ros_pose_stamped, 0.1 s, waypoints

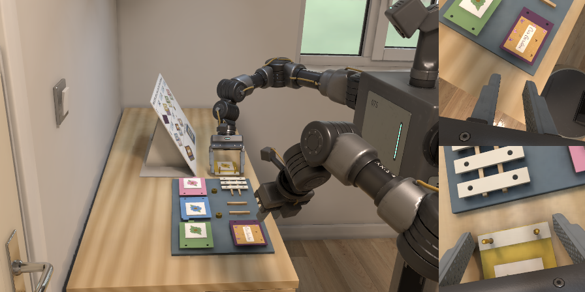R 476 -352 840, 3 53 -85, 100 -6 0, 92. L 482 179 976, 14 -55 -82, -97 -26 1, 28. Base. Camera 747 1015 1483, -16 -91 -37, -99 16 4
right_pose: {position: {x: 0.4757, y: -0.3521, z: 0.8398}, orientation: {x: -0.701, y: -0.658, z: -0.201, w: 0.190}}
right_gripper: {position: 0.0924}
left_pose: {position: {x: 0.4821, y: 0.1792, z: 0.9761}, orientation: {x: 0.757, y: -0.582, z: 0.235, w: 0.184}}
left_gripper: {position: 0.0276}
base: {forward: 0.0000, left: 0.0000, turn_left: 0.000}

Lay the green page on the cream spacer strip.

right_pose: {position: {x: 0.4751, y: -0.3515, z: 0.8647}, orientation: {x: -0.706, y: -0.653, z: -0.201, w: 0.187}}
left_pose: {position: {x: 0.4822, y: 0.1793, z: 0.9766}, orientation: {x: 0.757, y: -0.581, z: 0.235, w: 0.185}}
base: {forward: -0.0005, left: 0.0000, turn_left: 0.001}
